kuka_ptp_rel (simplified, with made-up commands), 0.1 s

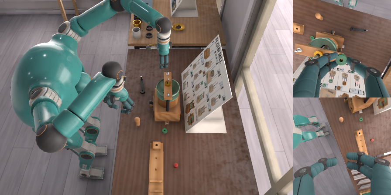R joints 140 88 -88 115 -57 100 -105, 386 -253 346, 0 0 -100, 96 -30 0, 19, tips 0 -19 129, 12 17 131, -12 17 130. L joints 137 44 -102 68 -56 88 147, 567 79 291, -1 -1 -100, -18 98 -1, 18, tips 0 18 145, 12 -18 146, -12 -17 147. Torso joints 429. Base. Camera 549 -874 1221, -5 62 -79, 100 3 -3

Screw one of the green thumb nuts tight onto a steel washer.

L: PTP_REL {A1 -0.58, A2 -1.88, A3 -0.12, A4 -3.60, A5 -0.06, A6 0.58, A7 -0.35}
L: GRIP(2.7)
